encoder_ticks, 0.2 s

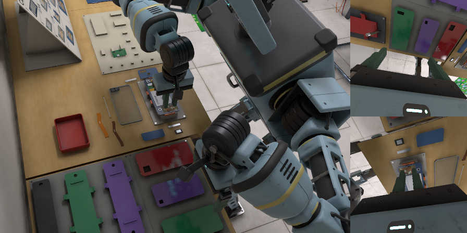R joints 136 15 -89 118 -77 88 14, 356 -2 64, 0 0 -100, 100 -1 0, 18. L joints 135 69 -73 123 110 -111 58, 391 327 152, 0 0 -100, 0 -100 0, 110. Torso joints 319. Base. Camera 654 612 867, -29 -55 -79, -93 35 9
3594,2213,1036,3393,1173,3050,2207,18,3586,2836,1215,3448,3302,787,2711,110,319,0,0,2048

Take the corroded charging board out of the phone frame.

3583,2212,1024,3394,1156,3044,2204,18,3586,2835,1215,3447,3301,787,2710,110,319,0,0,2048
